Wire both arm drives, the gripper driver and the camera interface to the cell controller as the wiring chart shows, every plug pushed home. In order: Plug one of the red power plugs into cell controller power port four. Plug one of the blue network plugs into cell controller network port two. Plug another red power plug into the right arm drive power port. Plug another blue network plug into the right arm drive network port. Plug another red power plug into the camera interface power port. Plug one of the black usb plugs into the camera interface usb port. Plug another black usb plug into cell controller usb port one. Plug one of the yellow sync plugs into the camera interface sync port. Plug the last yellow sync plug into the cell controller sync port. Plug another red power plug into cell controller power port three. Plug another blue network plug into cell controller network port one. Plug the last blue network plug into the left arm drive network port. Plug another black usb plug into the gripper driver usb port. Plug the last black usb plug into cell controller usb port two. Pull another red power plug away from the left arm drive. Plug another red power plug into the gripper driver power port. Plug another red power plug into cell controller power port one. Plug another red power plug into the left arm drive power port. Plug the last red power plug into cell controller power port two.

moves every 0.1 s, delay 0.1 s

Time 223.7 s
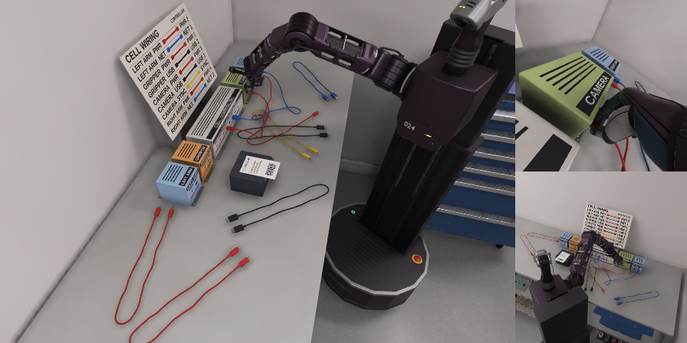C547 R489697547484599504526500597006t513529604i518548606m507548605r491536547l482535543e530610489

hold
hold
R503500500
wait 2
R503499500t504521492i499490496m497489495
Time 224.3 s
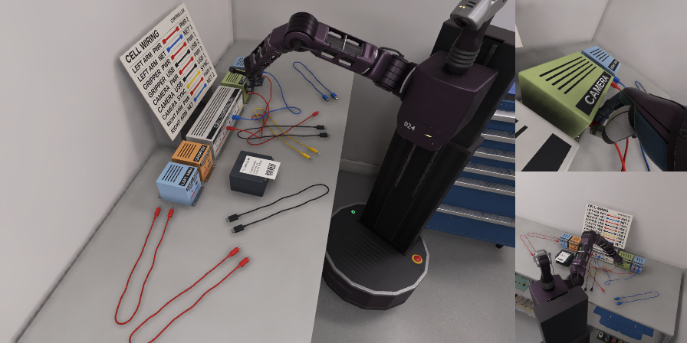C547 R489697547484599504525500597006t514529604i518548606m507548605r491536547l482535543e530610489

R503498500t501507498i500496499m499496499
R503497500t500499500i500501500m501501500
R503495499t500497500i499503500m501503500
R504489499t500496499i500505499m501505499
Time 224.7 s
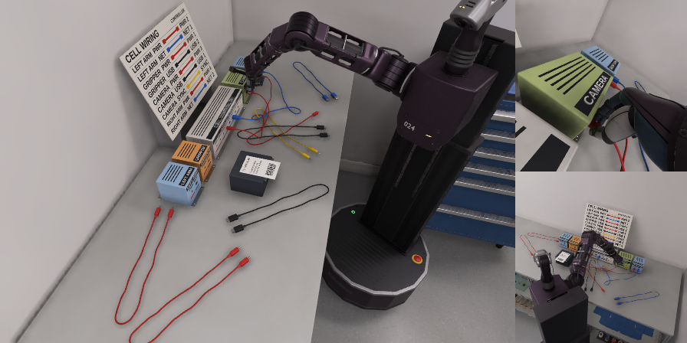C547 R489696547484599504526500597010t514526605i518550606m507549605r491536547l482535543e530609489

R506483498t499496499i500506499m500506499r500500503l500499503
R509480498t499498500i501504500m499504500r500499503
R510482497i501502500r500498506l501498505
R508489497r500500503l500500503
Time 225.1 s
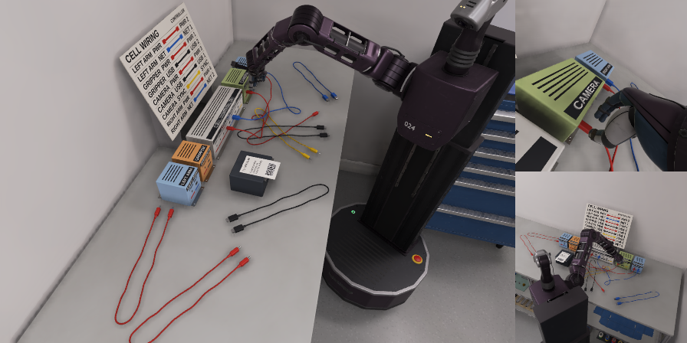C547 R492690547484599504526500597019t513523604i519555605m507555605r491535550l482534546e533603488

R503495498i501500500m499500500r500500503
Rl500500501
Rr500500502l500500501
hold
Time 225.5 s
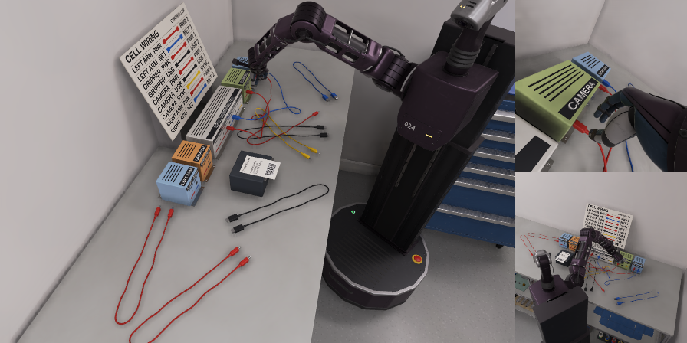C547 R493689546484599504526500597018t513524605i520555605m506555605r491535554l481533548e533602487

Rl501500501
hold
Rr500499501
R500499499l500500501
hold
Rl500499501
hold
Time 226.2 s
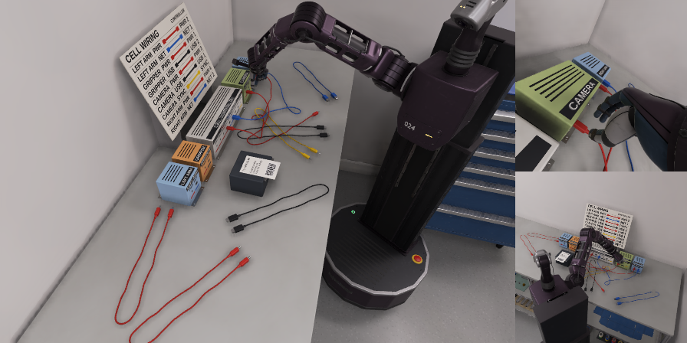C547 R493689546484599504526500597018t513524605i520555605m506555605r491534555l482533550e533602487

hold
R504499497500506500500t500494500i500506500m500506500
R508499494500513500500
R513499489500521500500
R517498486500525500500
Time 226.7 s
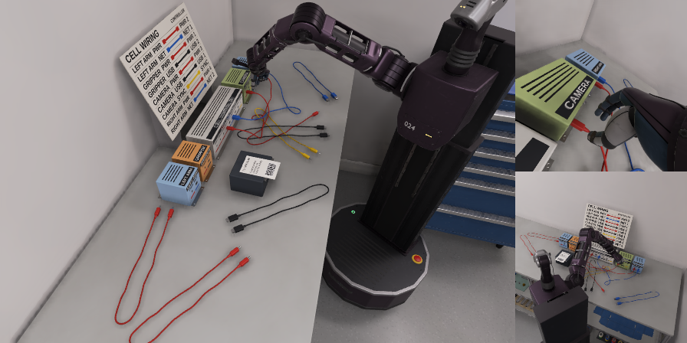C547 R495689545485599507540500591029t513518605i520560605m506560605r491534555l482532550e533602485

R520498483500527499500e499501495
R521498482500528499500
R521498483499529500500
R521498483500529500500
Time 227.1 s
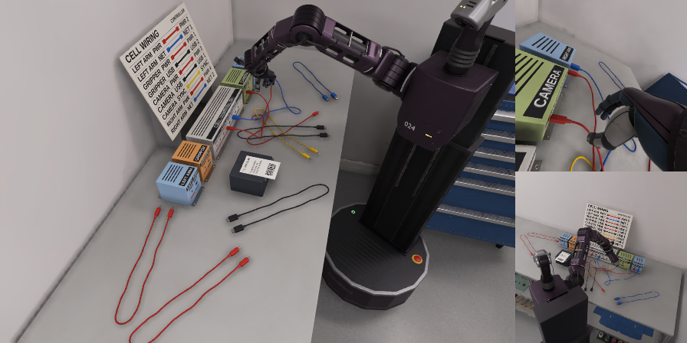C547 R503688538489599512571500570030t513518605i520561605m506561605r491534555l482532550e533602483

R521498483500529500500
R521498483500528500500
R521498483499529500500
R521498483499529499500
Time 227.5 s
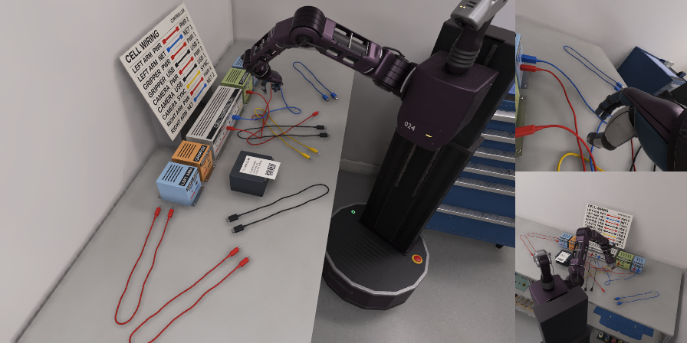C547 R511687532494599515593500537030t513518605i520561605m506561605r491534555l482532550e533602481

R521499483499529499500
R521499483500529500500
R521499484500529500500
R521499484500528500500e503495508
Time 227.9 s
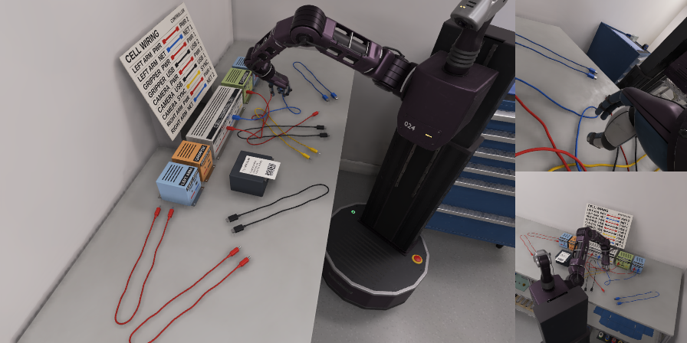C547 R520687526500599516600500498030t513518605i520561605m506561605r491534555l482532550e533602482

R521500484499528500500
R521500484499528500500
R521500484500529500500
R521501483500529500500
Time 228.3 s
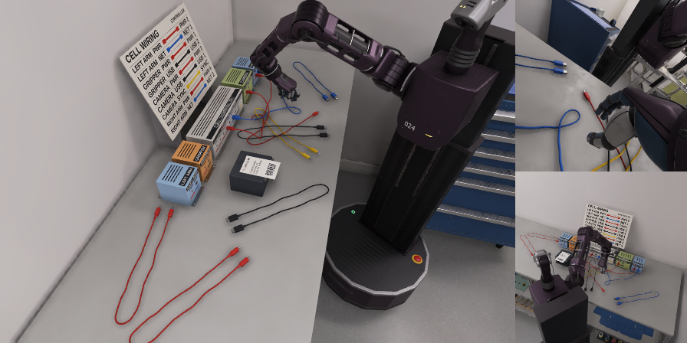C547 R528687520506599515592501460030t513518605i520561605m506561605r491534555l482532550e535599484

R521501483500528500500
R521501483499528499500
R521501484499528500500
R521501484500529500500e507491511
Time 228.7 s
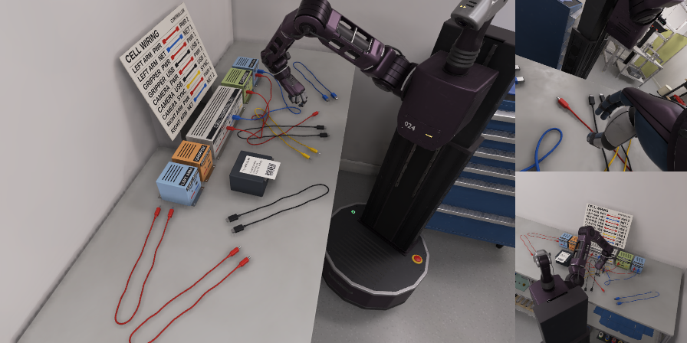C547 R536688513511599511569500428030t513518605i520561605m506561605r491534555l482532550e537596486

R521501484500528500500
R521501484500528500500
R521501484500528500500
R520502484500528500500
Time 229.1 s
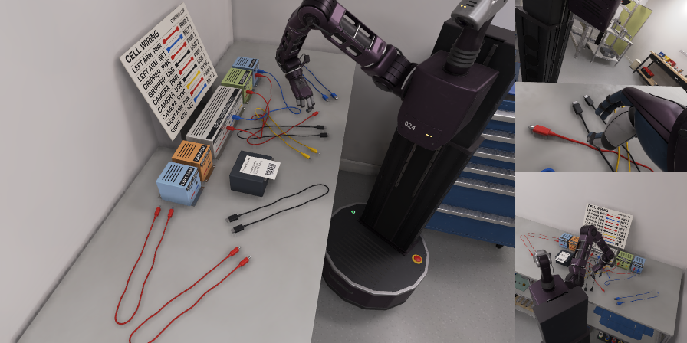C547 R545689507514599506536501407030t513518605i520561605m506561605r491534555l482532550e540592490

R519504485499528500500
R517506487499526500500
R512510492500521501500
R506512496500515502500
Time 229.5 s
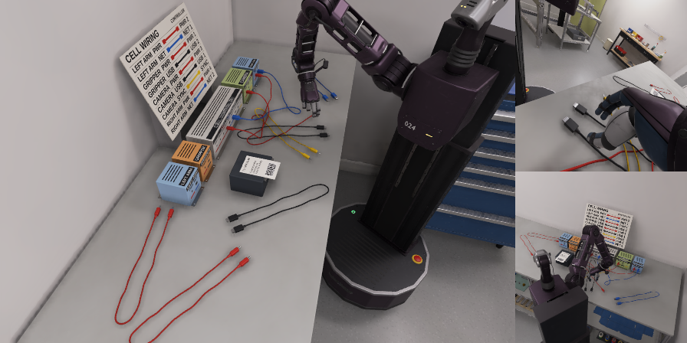C547 R551691502515599500501500400030t513518605i520561605m506561605r491534555l482532550e542590495

R502509498500508501500
hold
hold
hold
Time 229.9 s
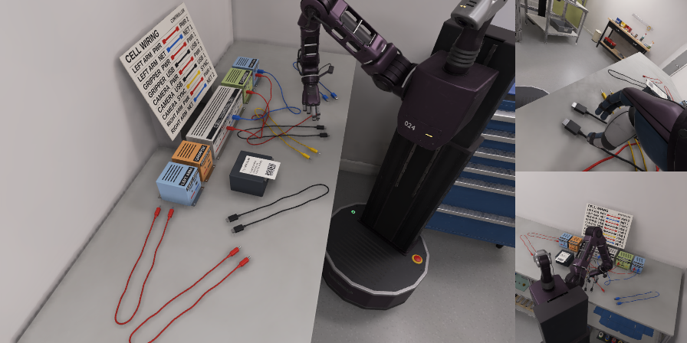C547 R552694502514599499494500400030t513518605i520561605m506561605r491534555l482532550e542592497

hold
hold
hold
R500500500
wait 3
R505506499500501501500
R510512500
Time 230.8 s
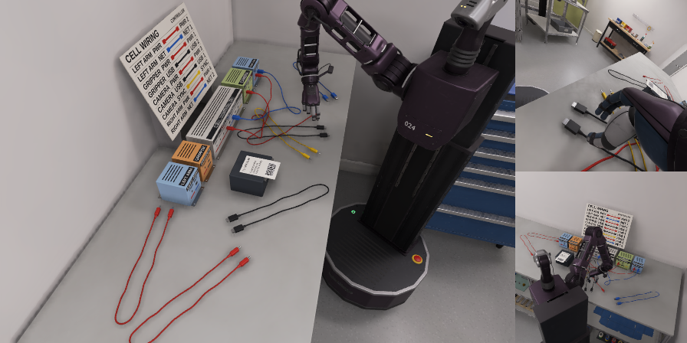C547 R552694502514599499494500400030t513518605i520561605m506561605r491534555l482532550e541592498

R514516501500502500500
R514517501
R511518500
R507518499
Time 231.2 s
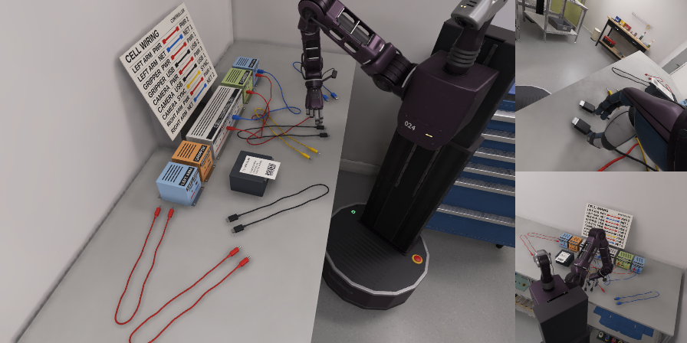C547 R556701503514599499492500400030t513518605i520561605m506561605r491534555l482532550e540597505

R503515499
R501511499
hold
R501502499
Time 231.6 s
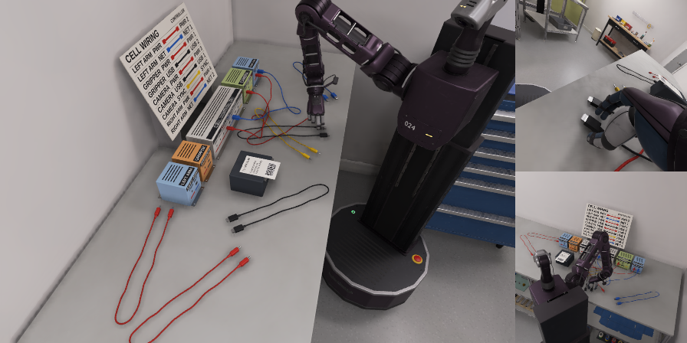C547 R557706503514599499492500400030t513518605i520561605m506561605r491534555l482532550e539601508

hold
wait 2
R500501500t500506500i500495500m500496500
R500502500e502501505
Ri500495500m500496500
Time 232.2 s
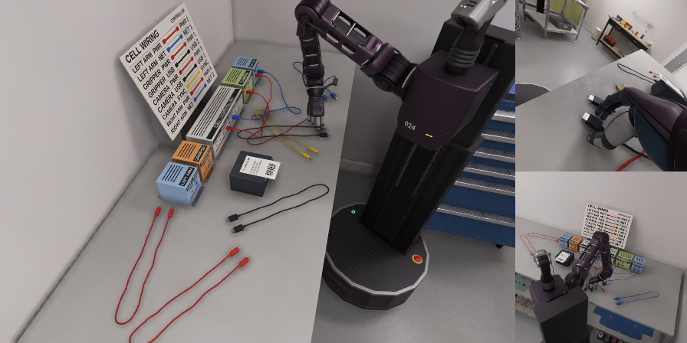C547 R557707503514599499492500400023t513522605i520557605m506558605r491534555l482532550e539602509

Rt500505500i500495500m500496500
Rt500504500i500495500m500496500
Rt500504500i500495500m500496500
R500500499t500505500i500494500m500495500
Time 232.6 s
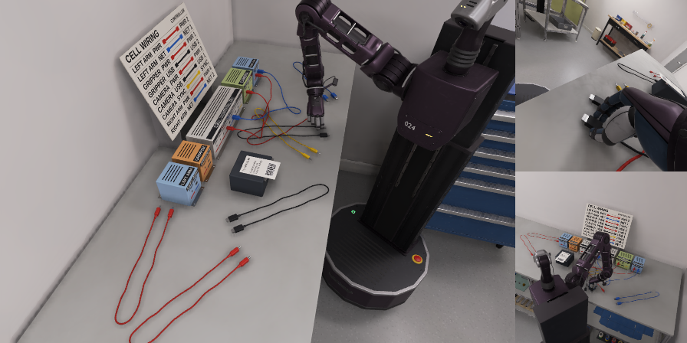C547 R558707503514599499492500400015t513525605i520553606m506554605r491534555l482532550e540602510

Rt500500499i500499500m500498500
Rt500506498i499497499
Rt501511496i499495498m499497498r500500498l501500498
Rt501516495i499493497m499495497
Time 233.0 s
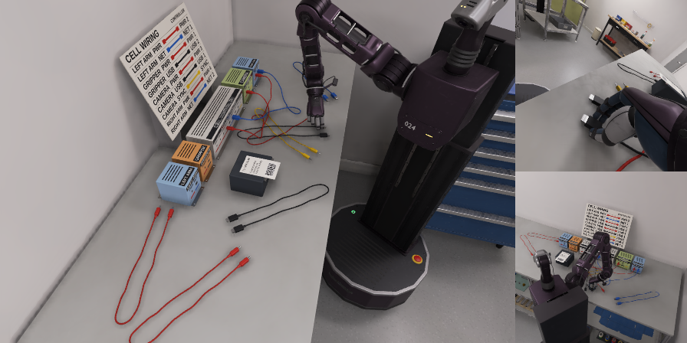C547 R557707503514599499492500400013t512526604i520552606m506553605r491534555l482532550e540602510

Rt502514496r500500497
Rm500494498l501500498
R501493499r500500498
R501480499500499501500r500500498l501500498
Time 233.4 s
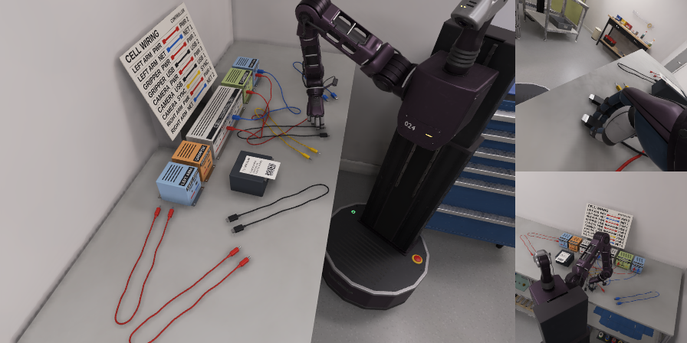C547 R557706503514599499492500400012t513527604i520552605m505553605r491534552l483533547e540601509

R498470502501493501500
R493466507501483500500t501513496r500500498l500500498
R487472512500475499500
R483483515500472499500r500500498l500500498
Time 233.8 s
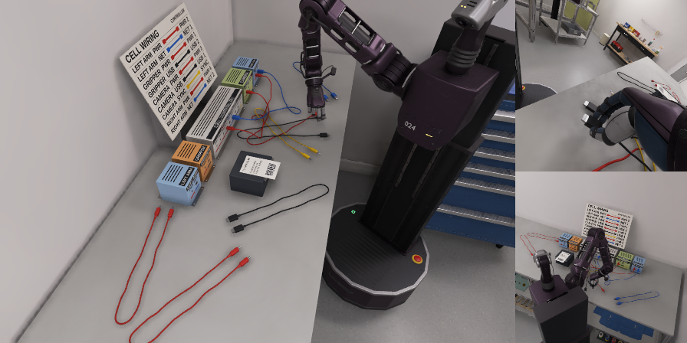C547 R555694506513599502512500401012t513527604i520551605m505552605r492533550l482533545e541593498

R482491517500470500500
R482494518500470500500
R483494517500470500500
R483494517500470500500r500501499l500501499
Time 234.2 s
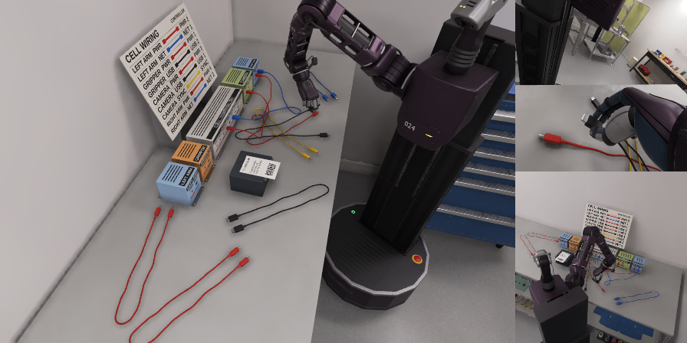C547 R547691513512599507550500413012t512527604i520551605m505552605r492533549l482533544e538594492

R483493517501470500500
R483493517501470500500
R483494517501470500500
R483494517500470500500t502513496r500501499l500501500
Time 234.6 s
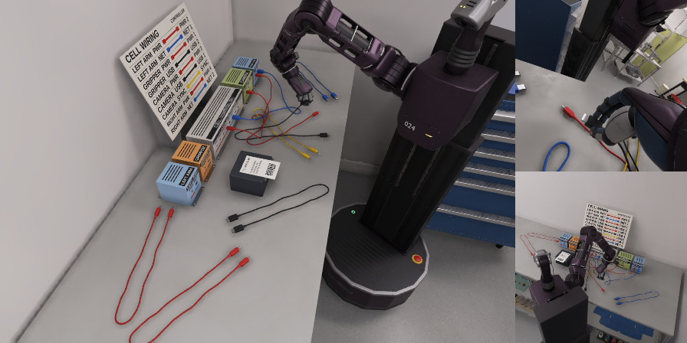C547 R540689520508599511581500441012t512527604i520551605m505552605r492534548l482534543e536596488

R483495517500470500500
R483495517500470500500e498502496
R483496517500470501500
R483497518500470501500
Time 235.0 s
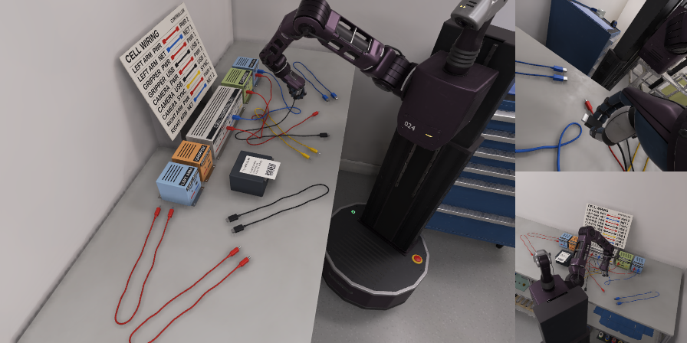C547 R532687527503599513598500479012t513527604i520551605m505552605r492535547l482534543e536597486

R483498518501470500500
R483499518501470500500
R483500517501470500500
R484500517500471500500
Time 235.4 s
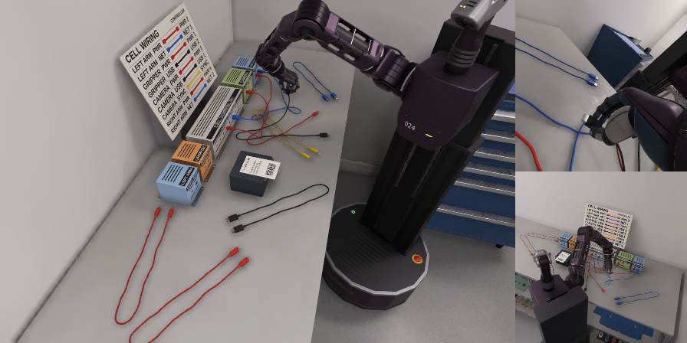C547 R525687534497599514598500520012t513527604i520551605m505552605r492535547l482534543e535599484

R483500517500470501500
R484500518500470501500
R483499518501470501500
R484499518501471500500
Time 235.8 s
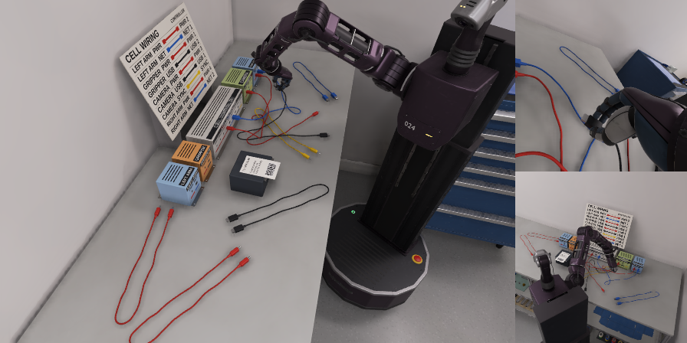C547 R517687541492599511582500558012t513527604i520552605m505552605r492535547l482534543e535599483

R483500518501470500500
R483501518500470500500
R482504518500470501500
R481508518500472501500
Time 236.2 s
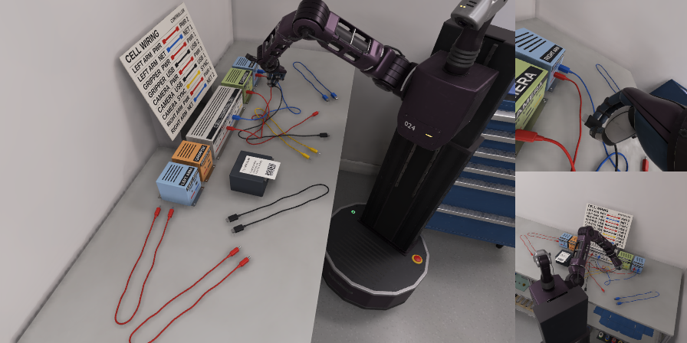C547 R510688548489599507551500586012t513527604i520552605m505552605r492535547l482534543e535599486

R481514515500476501500
R482520510500483500500
R488518505500490500500
R494510502t501513496m500494497r500501499l500501499
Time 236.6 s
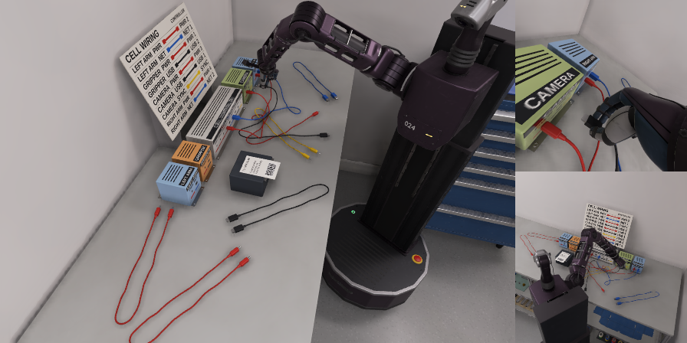C547 R502695552488599504528500596012t513527604i520552605m505552605r492535547l482534543e532604490

hold
hold
hold
hold
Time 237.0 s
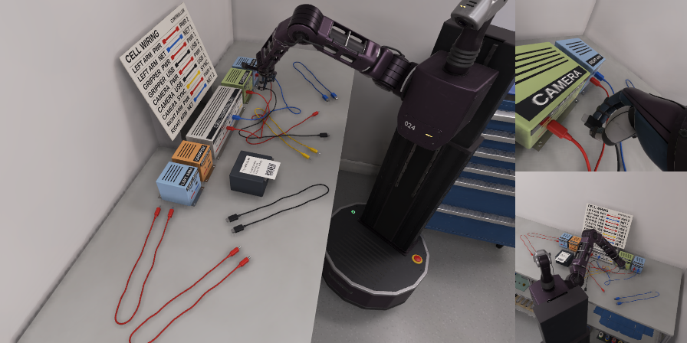C547 R502695552487599504527500596012t513527604i520551605m506552605r492536547l482535542e532605490

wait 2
R497500500500501500500
R493501501500503499500
R490503502500504499500
R490503503500504499500e499509512
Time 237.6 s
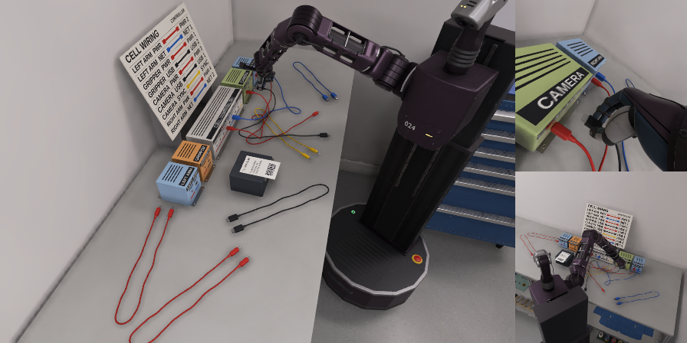C547 R499696553488599504530500595012t513527604i520551605m506552605r492536547l482535542e531607492

R491502503500503499500
R492501502
R493500502500501500500
R494500501
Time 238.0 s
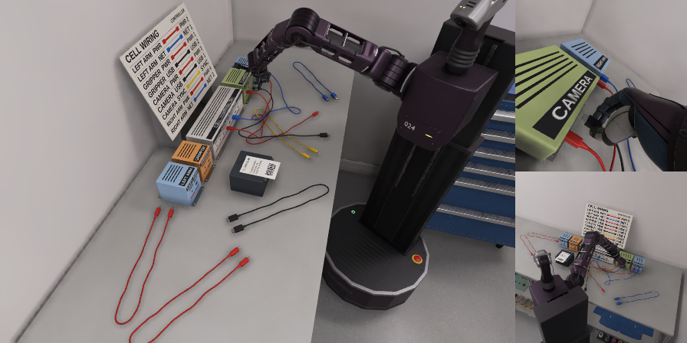C547 R496697554490599504533500594012t513527604i520551605m506552605r492536547l482535542e531609495

R495500501
R495499501
R496499501
R497499500
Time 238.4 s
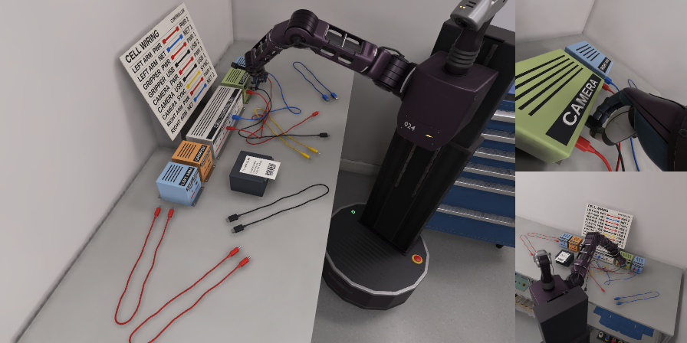C547 R493697555490599504533500594012t513527604i520551605m506552605r492536547l482535542e531610496

R497499500
hold
R498500500
hold
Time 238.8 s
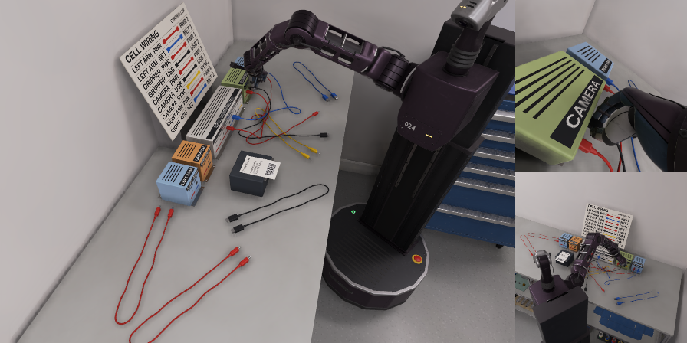C547 R493697555490599504533500594012t512527604i520551605m506552605r492536547l482535542e531611496

R499500499
hold
hold
Rt504519493i498490497m499491496l500500501
Rt504522491i498488496m499489495
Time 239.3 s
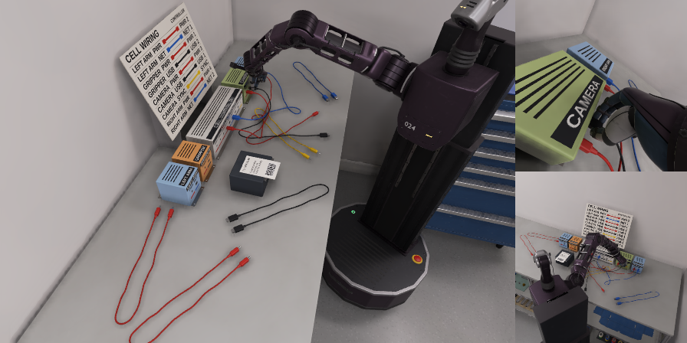C547 R493697555490599504534500594012t512527604i520551605m506552605r492536547l482535542e531611496

R497499499t504523491
R494500499
R492500500
R490501499
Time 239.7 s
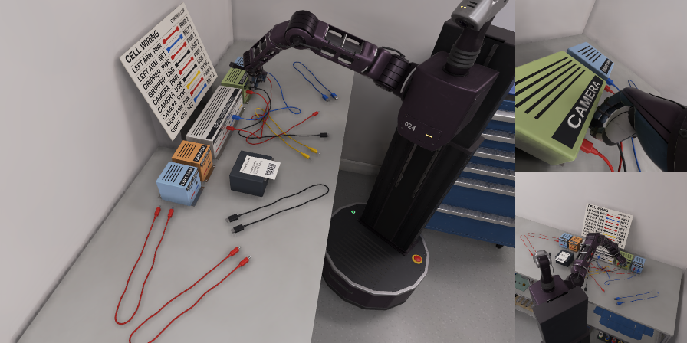C547 R492697555490599504534499594011t512528604i520551605m506552604r492536547l481535543e530612497

R489501499
R489501498
Rt507522491i498487495
R494500498
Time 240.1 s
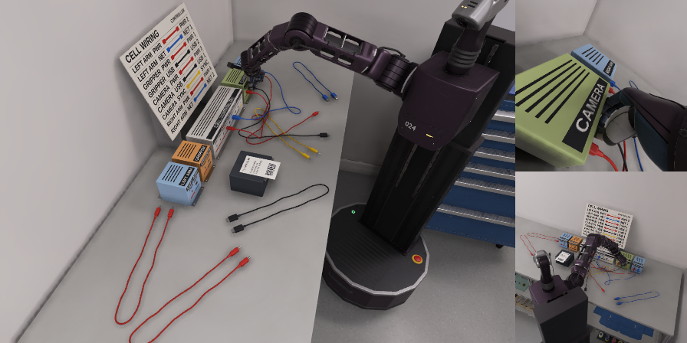C547 R490697555490599504534499594011t509529604i520552605m506552604r492536547l481535543e530614498

Rt509521492
hold
hold
R497500497500499501500
R499500498500498501500t510522491
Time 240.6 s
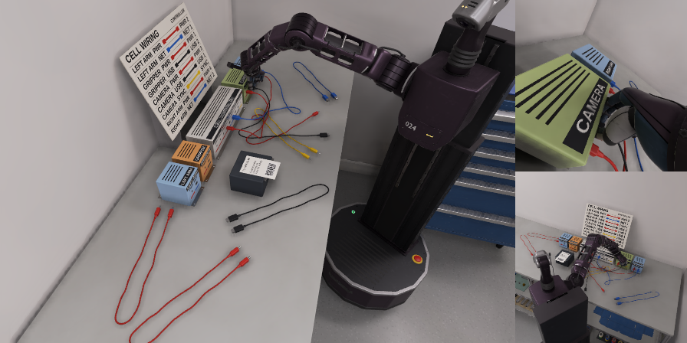C547 R490697555490599504534499594011t510528604i520551605m506553605r492536547l481535543e530614498

R501500498
R503499499500498501500
hold
hold
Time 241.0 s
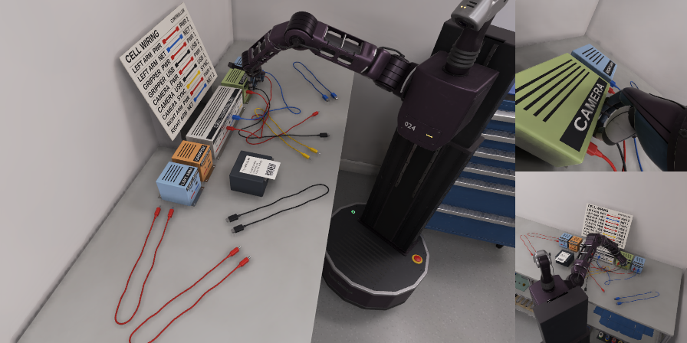C547 R491697555489599504531500595011t512528604i521551605m506552604r492536547l481535543e531612497

hold
Rt504512497i498493498m499494498
R501498499t499500500i500499500m500499500
R501497499t500498500i500502500m500502500
R502495499t500496500i500504500m500504500
R503489498i500504500m500504500
